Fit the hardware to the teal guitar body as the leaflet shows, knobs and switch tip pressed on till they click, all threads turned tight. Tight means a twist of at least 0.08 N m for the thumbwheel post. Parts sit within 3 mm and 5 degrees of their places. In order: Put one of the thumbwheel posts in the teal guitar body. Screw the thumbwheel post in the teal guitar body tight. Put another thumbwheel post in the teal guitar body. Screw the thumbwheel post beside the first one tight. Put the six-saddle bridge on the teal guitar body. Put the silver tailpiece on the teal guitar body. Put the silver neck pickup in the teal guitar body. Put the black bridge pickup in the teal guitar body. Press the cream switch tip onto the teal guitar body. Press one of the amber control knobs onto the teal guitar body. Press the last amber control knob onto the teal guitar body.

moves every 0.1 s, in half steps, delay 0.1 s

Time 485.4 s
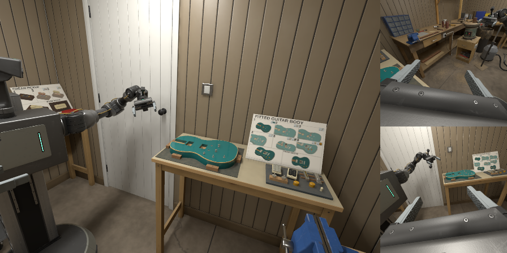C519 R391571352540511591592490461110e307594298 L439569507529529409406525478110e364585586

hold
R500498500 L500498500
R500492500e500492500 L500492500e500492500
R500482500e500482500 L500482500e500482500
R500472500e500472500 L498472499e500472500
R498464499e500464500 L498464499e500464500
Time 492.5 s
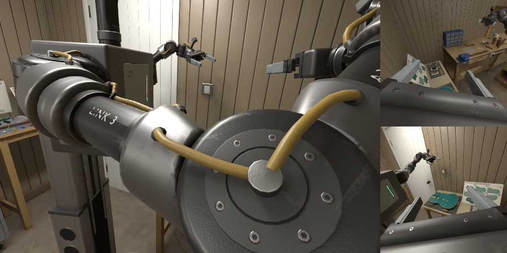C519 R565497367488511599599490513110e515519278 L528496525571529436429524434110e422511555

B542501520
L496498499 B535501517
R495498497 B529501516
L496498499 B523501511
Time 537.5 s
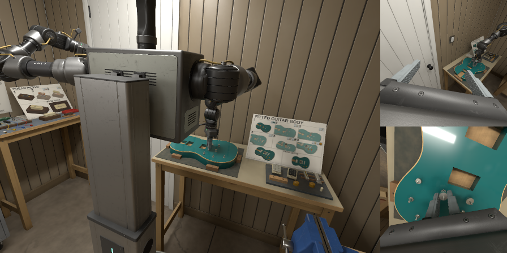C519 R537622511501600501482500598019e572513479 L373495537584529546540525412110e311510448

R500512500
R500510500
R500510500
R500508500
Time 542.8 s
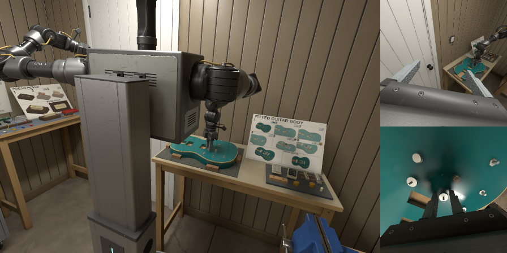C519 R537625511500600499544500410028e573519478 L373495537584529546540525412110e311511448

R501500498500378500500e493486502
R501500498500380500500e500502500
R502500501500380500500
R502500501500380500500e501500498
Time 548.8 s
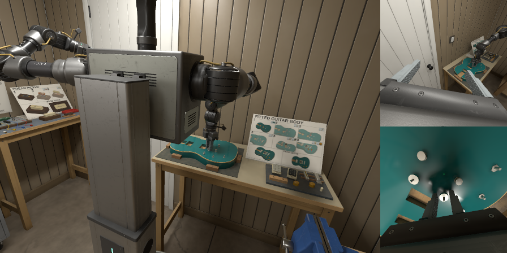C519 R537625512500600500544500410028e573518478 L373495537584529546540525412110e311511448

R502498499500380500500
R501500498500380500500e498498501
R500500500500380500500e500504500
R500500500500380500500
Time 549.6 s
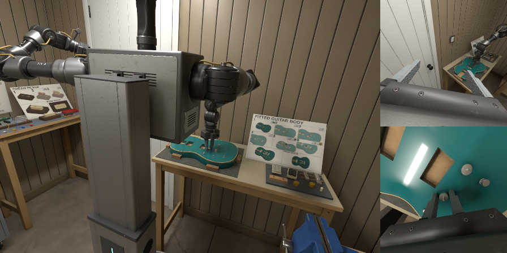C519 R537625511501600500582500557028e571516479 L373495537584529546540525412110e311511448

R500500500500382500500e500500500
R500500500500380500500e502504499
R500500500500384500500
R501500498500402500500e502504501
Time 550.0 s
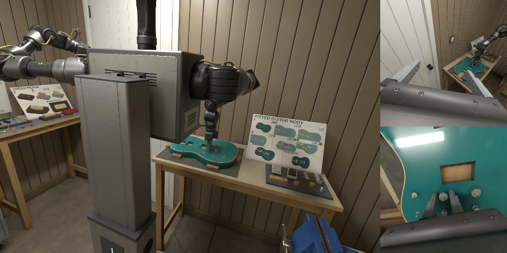C519 R537625512501600500517500599028e571516479 L373495537584529546540525412110e311511448

R500500500500426500481
hold
R502500501500500500500
R502500501500538500500
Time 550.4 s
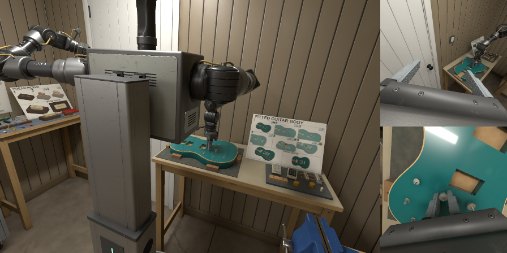C519 R537626511501600500475500597019e571516479 L373495537584529546540525412110e311511448

R502500501500566500500
R502500501500594500500
R502500501500610500500
R502500501500618500500
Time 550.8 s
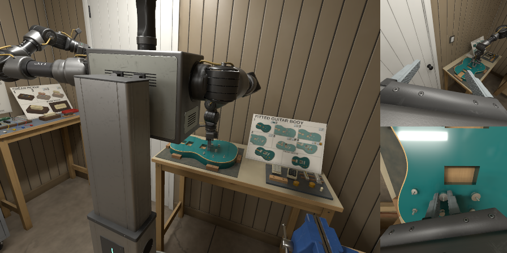C519 R537626511501600500523500597019e572519478 L373495537584529546540525412110e311511448

R502500501500620500500
R502500501500620500500
R500500500500620500500
R500500500500618500500
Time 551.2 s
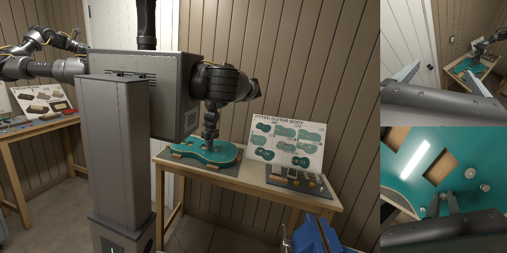C519 R537626511501600499586500550019e575525476 L373495537584529546540525412110e311511448

R500500500500618500500
R500500500502622501500
R500500500502622501500e506520491
R500500500500622500500e506506493
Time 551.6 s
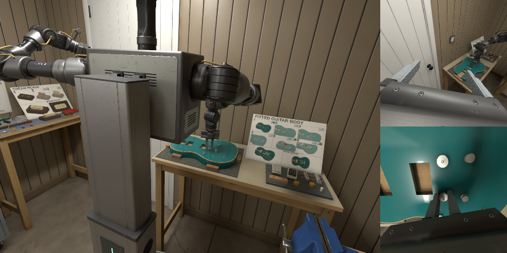C519 R537626511500600499596500473019e576531474 L373495537584529546540525412110e311511448

R500500500500620500500
R500500500500620500500e502498499
R500500500500620500500
R500500500500620500500e502498499
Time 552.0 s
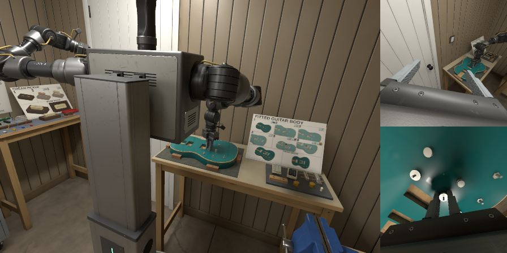C519 R537626511500600500548500412019e577533473 L373495537584529546540525412110e311511448

R500500500500622500500e503502497
R500500500500620500500e502496499
R500500500500620500500e502498499
R500500500500620500500e502498499
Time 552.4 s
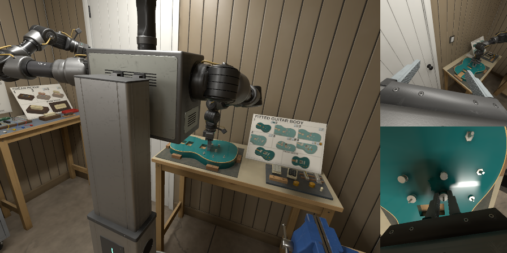C519 R537626511499600500469500405019e577533473 L373495537584529546540525412110e311511448

R500500500500620500500e500500500
R500500500500622500500e503502497
R502500501500618500500e500500500
R502500501500598500500
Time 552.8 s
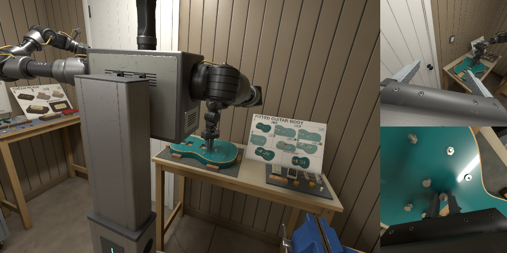C519 R537626511500600500410500456019e577533473 L373495537584529546540525412110e311511448

R502500501500574500500
R502500501500542500500
hold
hold
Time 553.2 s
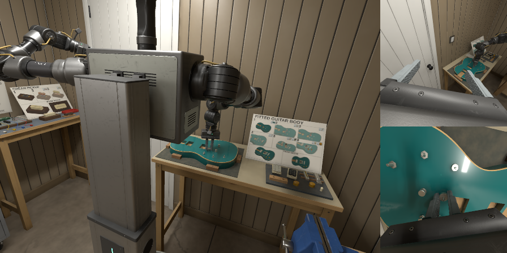C519 R537626511500600500400500498019e577534472 L373495537584529546540525412110e311511448

R502500501501500498500
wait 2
R502500501500500500500
R502500501500496500510
R502500501500490500509
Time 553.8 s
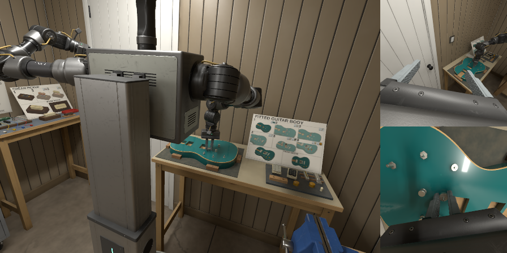C519 R537626511500600500400500499019e577534472 L373495537584529546540525412110e311511448

R502500501500472500500e498486506
R500500500500448500500
R498498499500420500500
R498498499500398500500
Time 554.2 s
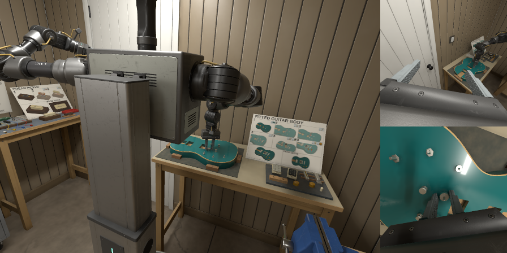C519 R537626512500600500402500481028e577532473 L373495537584529546540525412110e311511448

R500500500500384500500
R501500498500380500500e493470511
R500500500500380500500
R500500500500380500500
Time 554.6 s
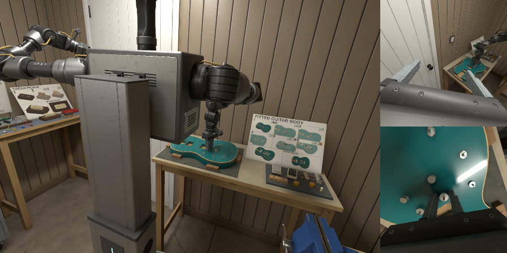C519 R537626512499600500439500421028e576528475 L373495537584529546540525412110e311511448

R500500500500380500500
R501498498502380501500e491468510
R501500498502380501500
R500500500500378500500
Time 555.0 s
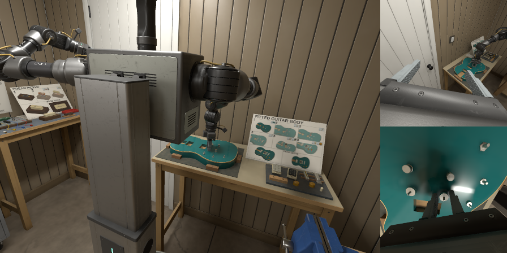C519 R537626512500600500514500401028e575523477 L373495537584529546540525412110e311511448

R500500500500380500500e482472514
R500498500500382500500
R501500498500382500500e493486504
R501500498500380500500e500502500
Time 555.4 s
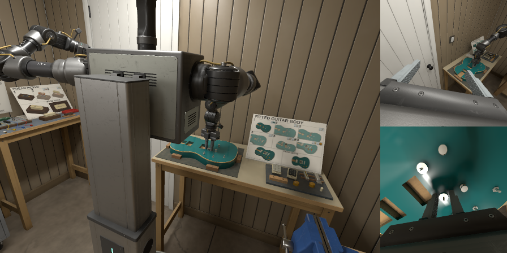C519 R537626512500600500582500443028e571516479 L373495537584529546540525412110e311511448

R500500500500378500500
R502500501500378500500e500502500
R502498501500380500500e499502502
R501500498500382500500e502506501
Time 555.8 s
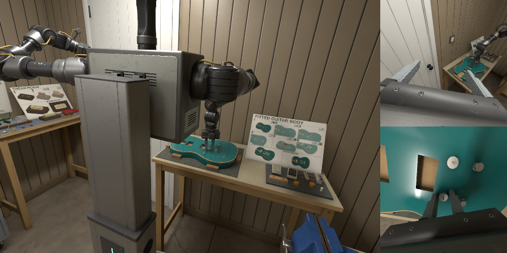C519 R537626512500600500598500520028e571516480 L373495537584529546540525412110e311511448

R500498500500380500500e500500500
R500500500500380500500e500502500
R500500500500380500500e503500497
R500500500500380500500
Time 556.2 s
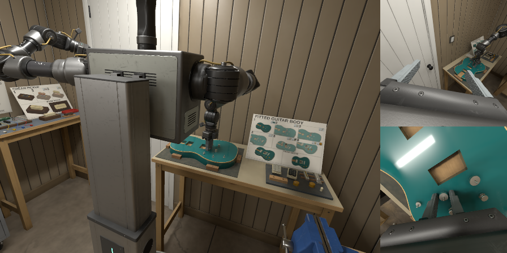C519 R537626511501600500554500584028e571516479 L373495537584529546540525412110e311511448

R500500500500392500500e500498500
R500500500500412500500
R502500501500446500481
R502500501500480500500
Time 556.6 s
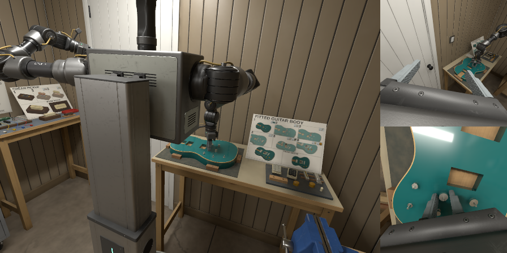C519 R537626511501600500486500599028e571516479 L373495537584529546540524412110e311511448

R500500500500520500500
R500500500500552500500
R500500500500582500500
R500500500500602500500
